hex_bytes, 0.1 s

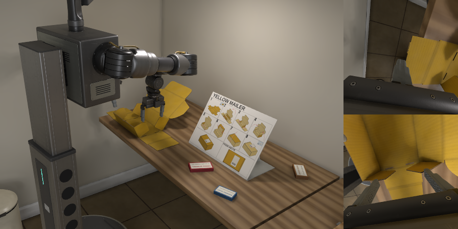R -85 777 1713, -6 100 7, 81 0 58, 110. L -343 858 2059, 23 97 -13, 57 -24 -79, 0. Base. Camera 887, 1 41 91, 100 -3 0

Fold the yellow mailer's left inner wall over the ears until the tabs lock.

8007E1823800800800181800800800800800800FED800800800
